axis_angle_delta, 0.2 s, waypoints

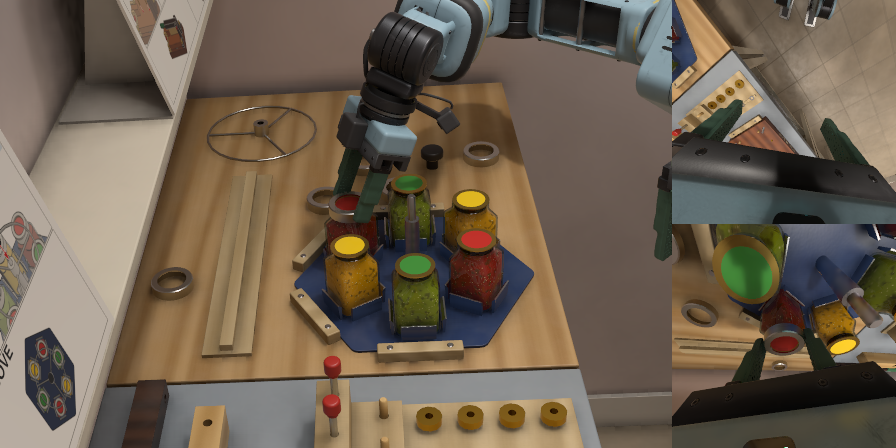R 421 -534 96, 36 -13 -92, 32 95 -1, 53. L 431 -31 252, 0 0 -100, 0 100 0, 110. Base. Camera 1119 285 805, -52 -64 -57, -74 66 -6

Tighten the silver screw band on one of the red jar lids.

right position: 0.2 0.0 -0.1; rotation: 0.03 -0.02 -1.00 22.2; gripper: 4.3
left position: 0.0 0.0 0.0
base: 0.0 0.0 0.0
